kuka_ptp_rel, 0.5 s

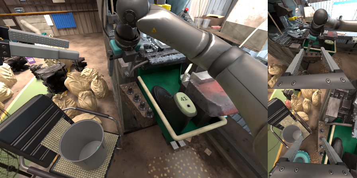R joints 77 37 -59 111 -113 101 54, 464 -94 1098, 41 9 -91, 18 -98 -2, 70. L joints 54 47 -19 127 -83 72 -4, 371 37 1239, 32 -85 -41, -94 -34 -3, 60. Torso joints 290. Camera 89 -26 1345, 70 -23 -68, -31 -95 0

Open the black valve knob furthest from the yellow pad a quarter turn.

R: PTP_REL {A1 -5.41, A2 19.33, A3 6.47, A4 12.48, A5 5.54, A6 -1.35, A7 -0.11}
L: PTP_REL {A1 0.98, A2 -11.05, A3 -20.12, A4 7.62, A5 -29.33, A6 5.26, A7 23.16}
L: GRIP(45.4)
